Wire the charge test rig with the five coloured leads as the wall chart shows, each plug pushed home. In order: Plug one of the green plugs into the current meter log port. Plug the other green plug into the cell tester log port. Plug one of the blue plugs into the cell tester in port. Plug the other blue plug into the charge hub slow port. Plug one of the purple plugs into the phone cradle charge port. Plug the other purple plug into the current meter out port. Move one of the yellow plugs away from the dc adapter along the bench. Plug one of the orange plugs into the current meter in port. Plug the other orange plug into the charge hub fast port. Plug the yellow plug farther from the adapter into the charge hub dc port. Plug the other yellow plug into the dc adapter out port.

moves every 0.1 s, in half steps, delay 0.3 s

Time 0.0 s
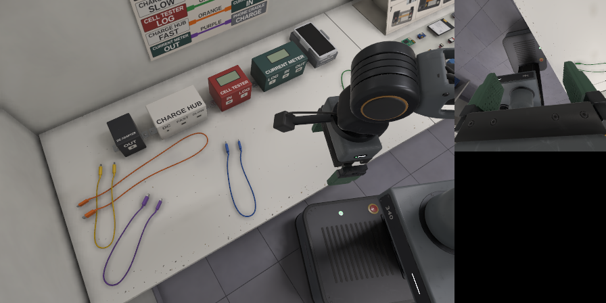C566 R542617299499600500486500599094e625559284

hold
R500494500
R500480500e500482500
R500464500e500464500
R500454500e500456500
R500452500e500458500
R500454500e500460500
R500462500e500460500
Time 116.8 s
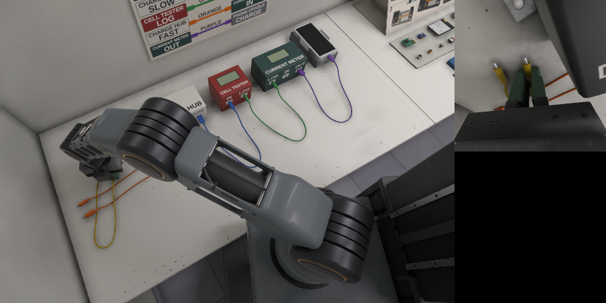C566 R411696319500600500599500516009e471593293

R524424492500514500500
R547444480499528499500
R571476472499542499500
R579494469500548500500
R580498467500548500500
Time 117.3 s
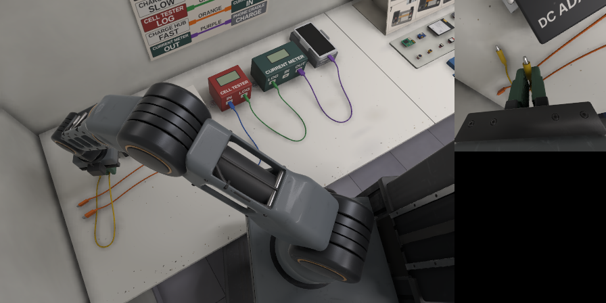C566 R415681318499600500600501508009e476583291

R576500463500548500500
R567504458500548497500
R560506451500546497500
R554506446500546500500
R546506439500548500500
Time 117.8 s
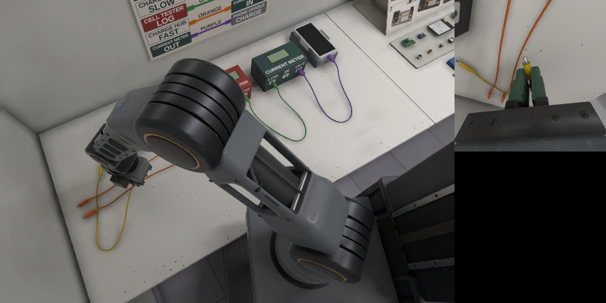C566 R436680309499600500593501463009e487567287

R539510435500548500500
R529512429500548500500
R523512424500548500500
R520514421500548500500
R520516421499546499500
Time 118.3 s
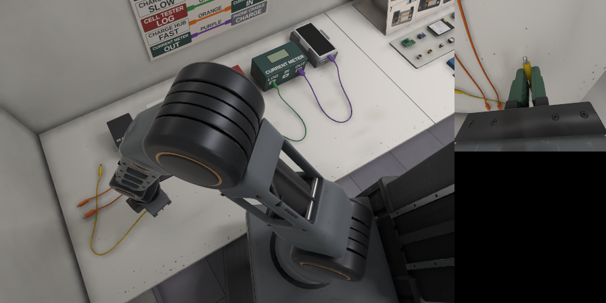C566 R449683292500600500567500426009e491561280

R516518431499542499500
R514522445500534500500
R508530467500520500500
R502536489
R500538500
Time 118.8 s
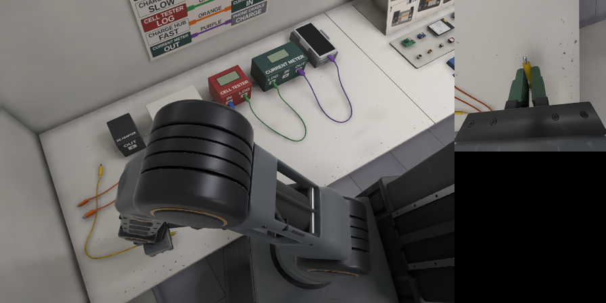C566 R455688270500600500528500404009e489561268

R500532500
R500518500
hold
hold
R500500500500500500513
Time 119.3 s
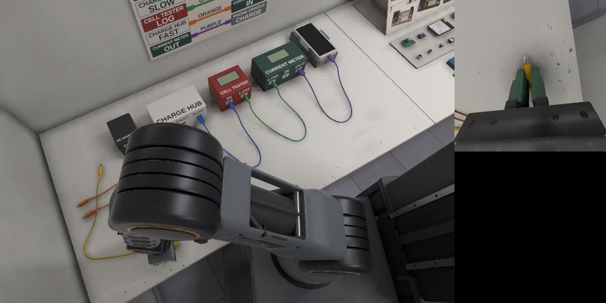C566 R455696269500600500525500403009e482567267

hold
hold
hold
hold
hold
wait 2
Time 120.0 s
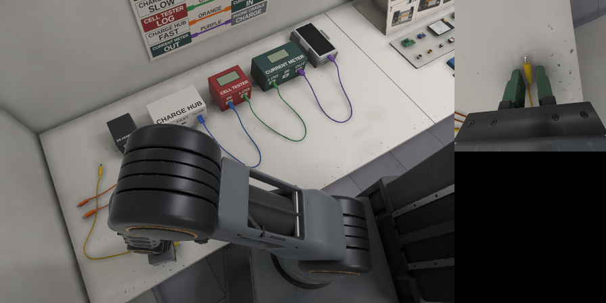C566 R455696269500600500525500403022e482567267

hold
R500478500
R500454500
R500430500
R496416502500496500500
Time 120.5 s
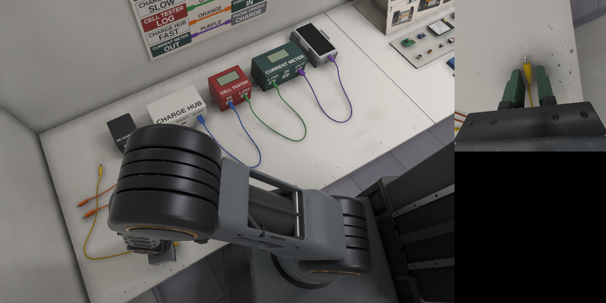C566 R455696269501600500525500403022e482567267

R489428506500480500500
R479452511500460500494
R468476515499442499500
R463490518499432499500
R460498521500428500500
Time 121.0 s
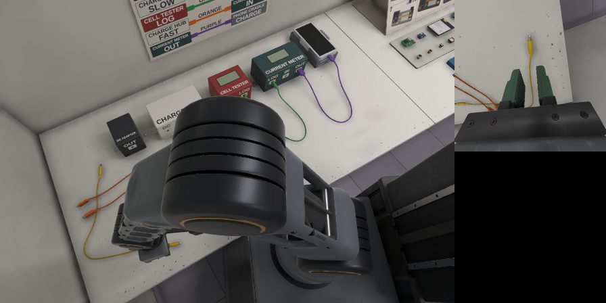C566 R454677269500600500536500407022e496555267

R461500519500426500500
R461500519500424500500
R461500519500426500500
R461500519499426501500
R461502519499426501500
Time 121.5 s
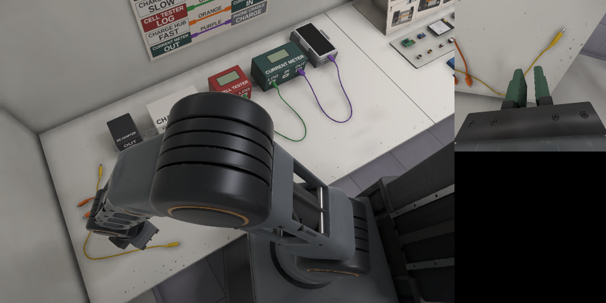C566 R443675274500600500586500449016e494557269

R461500519500426500500
R461500519500424500500
R461500519500426500500
R461500519500426500500
R461500519500426500500
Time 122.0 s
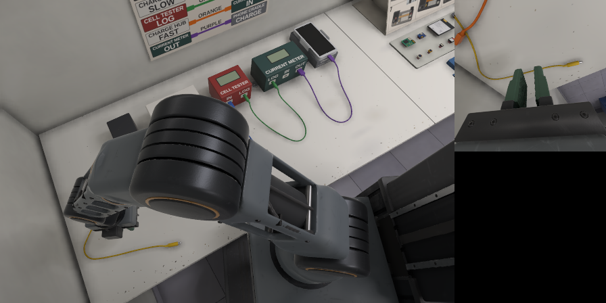C566 R433675280500600500598500518016e489561271

R461500519500426500500
R461500519500426500500
R461500519500426500500
R461500519499424501500
R461500519499426501500
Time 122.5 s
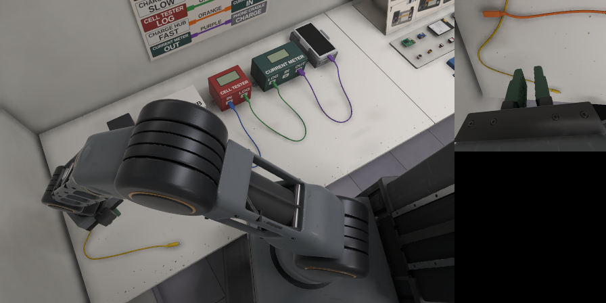C566 R421675286500600500557500582016e482568274

R461500519500426500500
R461500519500426500500
R461500519500426500500
R463500518500428500500
R467500516500438500500
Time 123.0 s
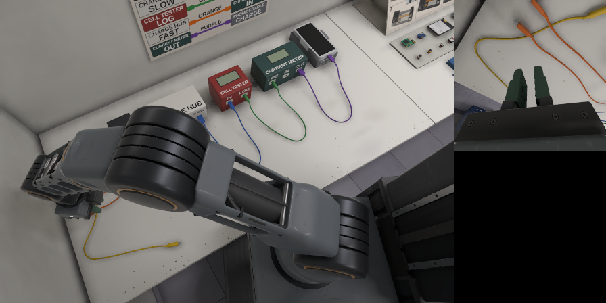C566 R411675290500600500496500600016e478574277

R474500514500450500500
R486500506500472500500
R496500502
hold
hold
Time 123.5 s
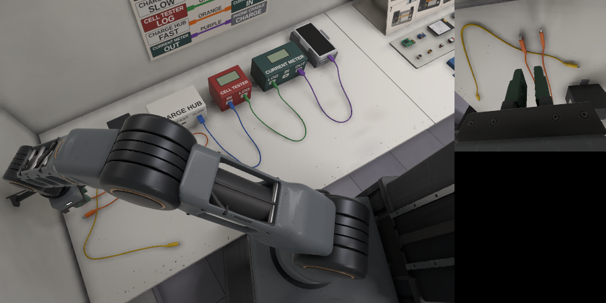C566 R402675295501600500443500582016e473581279

R500500500500500500504
hold
hold
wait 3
R500500500499500501494
hold
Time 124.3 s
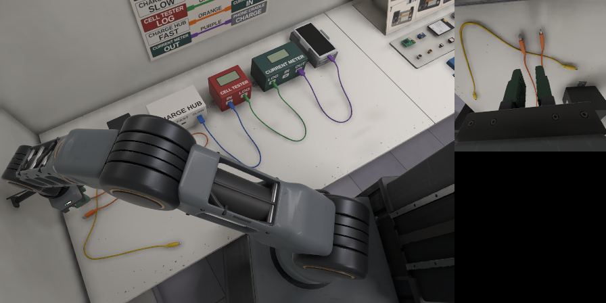C566 R402675295501600500441500581020e473582279

R501500501500500500500
hold
hold
hold
R493520502512500508500
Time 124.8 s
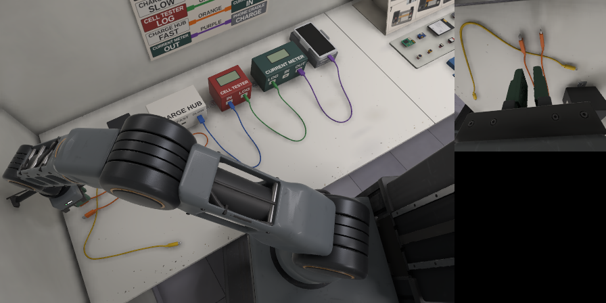C566 R402675295500600500441500581014e473581279

R488542505524500516500
R485562508531500522500
R482570508535498526500
R485560505531498522500
R487544502522498517500
R492530500512500511500
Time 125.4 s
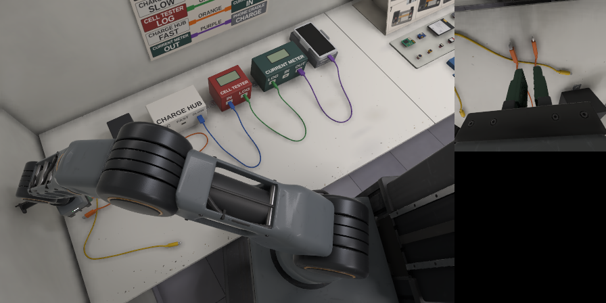C566 R400683296490598515443482580014e471583277

R497522500
R496510504
R493508510
R491510513
R492512512
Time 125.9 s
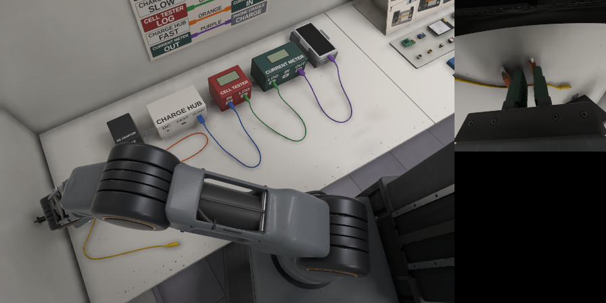C566 R397694297477592532446461575014e468589274

R499510504
R504508498
R503506497499498499497
hold
hold
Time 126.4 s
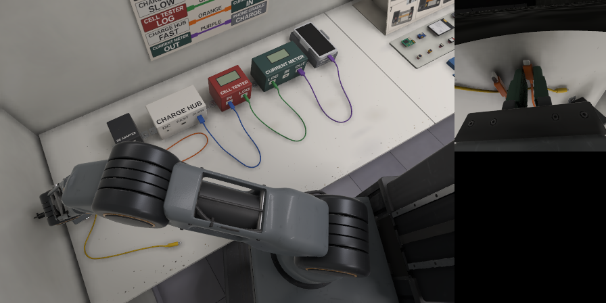C566 R395695299477592532446461575014e467590275

R504506498500500497496
R503506500490502491509
R501506501476502482500
R501508501472500478500
R501512501472500478500
